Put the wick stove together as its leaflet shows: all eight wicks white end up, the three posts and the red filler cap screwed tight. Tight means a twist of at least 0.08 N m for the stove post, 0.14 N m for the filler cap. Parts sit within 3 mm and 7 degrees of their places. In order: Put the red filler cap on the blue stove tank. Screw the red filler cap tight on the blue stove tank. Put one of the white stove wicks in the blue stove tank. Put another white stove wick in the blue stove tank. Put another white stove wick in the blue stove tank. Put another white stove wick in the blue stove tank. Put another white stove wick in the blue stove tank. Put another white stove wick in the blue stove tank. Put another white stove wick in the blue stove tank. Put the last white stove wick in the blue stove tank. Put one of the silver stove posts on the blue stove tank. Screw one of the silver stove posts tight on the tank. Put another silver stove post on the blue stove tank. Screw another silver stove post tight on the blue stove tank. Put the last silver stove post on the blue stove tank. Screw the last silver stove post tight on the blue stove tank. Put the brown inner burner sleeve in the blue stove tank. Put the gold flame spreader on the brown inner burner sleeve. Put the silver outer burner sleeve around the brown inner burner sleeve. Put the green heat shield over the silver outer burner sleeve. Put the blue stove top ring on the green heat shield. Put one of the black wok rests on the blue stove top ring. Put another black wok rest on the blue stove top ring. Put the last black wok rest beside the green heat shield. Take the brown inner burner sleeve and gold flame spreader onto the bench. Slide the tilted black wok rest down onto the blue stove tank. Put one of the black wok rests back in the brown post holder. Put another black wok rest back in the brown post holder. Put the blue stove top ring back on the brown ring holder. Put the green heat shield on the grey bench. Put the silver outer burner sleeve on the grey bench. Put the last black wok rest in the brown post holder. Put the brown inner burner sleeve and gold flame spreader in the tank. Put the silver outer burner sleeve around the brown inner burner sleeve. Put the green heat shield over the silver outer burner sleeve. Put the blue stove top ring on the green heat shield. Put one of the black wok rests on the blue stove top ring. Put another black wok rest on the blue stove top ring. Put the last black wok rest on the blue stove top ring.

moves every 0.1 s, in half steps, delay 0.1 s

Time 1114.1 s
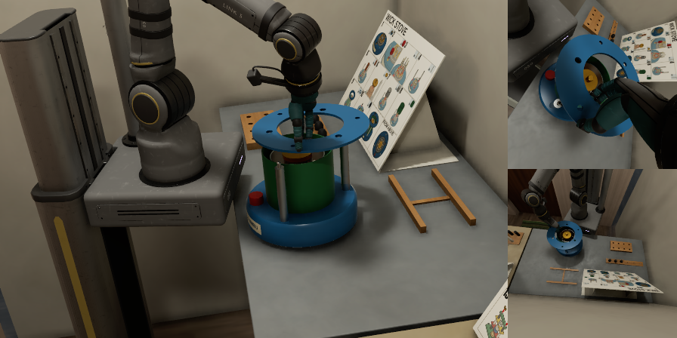C526 R510622527491594468523533592032t513514604i519562605m505557605e449539553

R473510497
R487510496
R493506497
hold
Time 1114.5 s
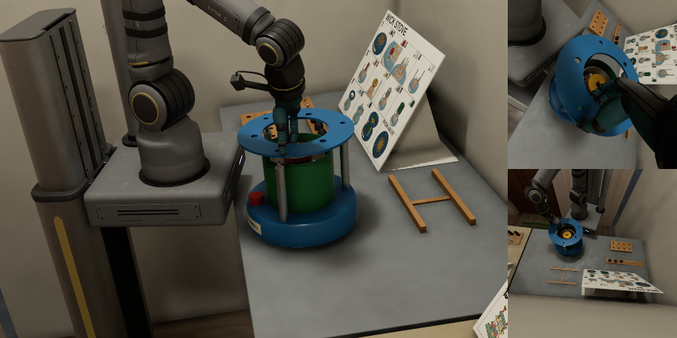C526 R504624527490594468523533592032t513514604i519562605m505557605e446539554

hold
hold
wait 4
R502498500
hold
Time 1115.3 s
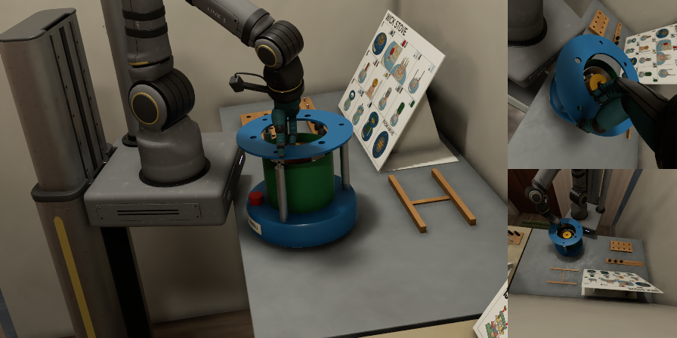C526 R503624526490594468523533592032t513514604i519562605m505557605e445539554

hold
R504502497
R504506497
R504506497
hold
R502502500
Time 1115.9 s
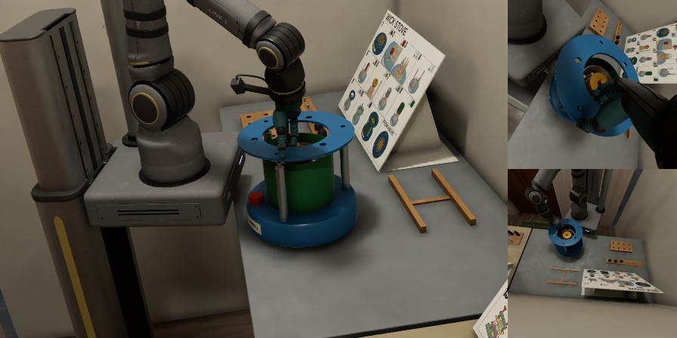C526 R504625526490594468523533592032t513514604i519562605m505557605e446539554

R502504500
R502508500
R502508500
R500508500
